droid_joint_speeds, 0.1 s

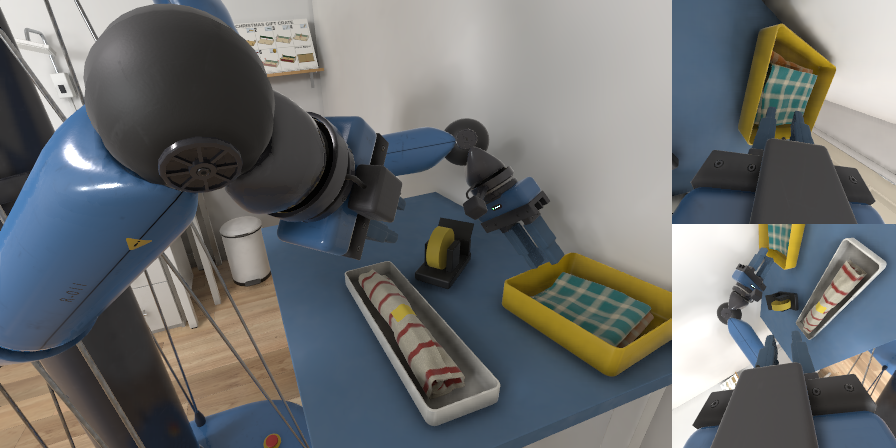R joints 1 -3 129 50 -97 40, 438 -51 256, 28 76 -59, -20 -56 -81, 23. L joints 2 16 81 20 -64 45, 661 172 89, 56 -29 -78, 58 -54 61, 24. Torso joints 711. Base. Camera 479 -358 397, -26 87 -42, 97 24 -10

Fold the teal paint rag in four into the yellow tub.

[0.00, 0.00, 0.00, 0.00, 0.00, 0.00, 0.76, 0.07, -0.10, 0.33, 0.00, -0.24, 0.02, 0.74, 0.000, 0.000, 0.000, 0.00]
